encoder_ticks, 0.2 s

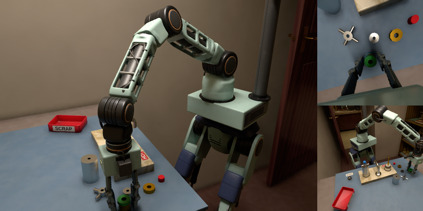R joints 5 56 26 73 -25 57 -42, 629 107 35, -1 0 -100, -92 39 1, 47. Torso joints 364. Base. Camera 992 601 581, -66 -65 -39, -70 71 0
2105,2684,2346,2879,1760,2700,1567,47,364,0,0,2048

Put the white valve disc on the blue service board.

2108,2663,2352,2878,1767,2720,1563,47,364,0,0,2048
